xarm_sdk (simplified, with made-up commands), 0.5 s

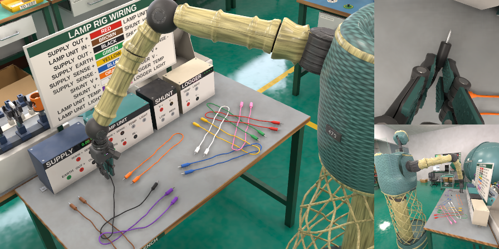R 745 -629 831, 1 -6 -100, -96 -29 0, 13. Base. Camera 936 714 2064, -30 -73 -62, -89 44 -8
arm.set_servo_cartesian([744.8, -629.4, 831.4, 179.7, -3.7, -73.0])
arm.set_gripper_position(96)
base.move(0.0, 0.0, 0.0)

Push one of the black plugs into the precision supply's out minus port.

arm.set_servo_cartesian([754.4, -659.6, 831.1, 179.7, -3.8, -72.6])
arm.set_gripper_position(3)
